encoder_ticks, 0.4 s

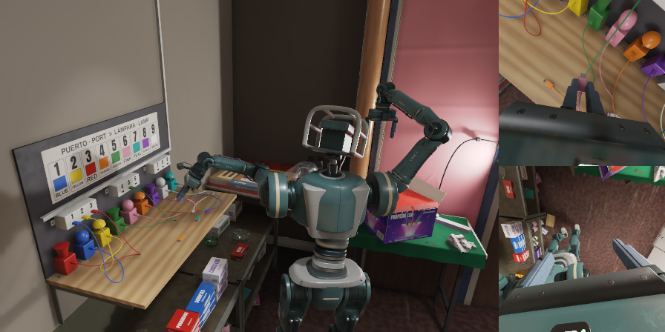R joints 2 143 34 89 -31 112 -152, 303 -286 415, 0 0 -100, 0 -100 0, 110. L joints 85 2 69 120 -83 -77 -22, 203 628 162, -10 59 -80, 99 16 -1, 16. Torso joints 495. Base. Camera -1178 366 827, 94 -3 -35, -4 -100 0
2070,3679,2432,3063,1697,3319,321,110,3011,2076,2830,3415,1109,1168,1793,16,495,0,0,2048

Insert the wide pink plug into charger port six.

2070,3680,2432,3063,1697,3319,321,110,3086,2187,2838,3253,1193,1147,1637,0,495,0,0,2048
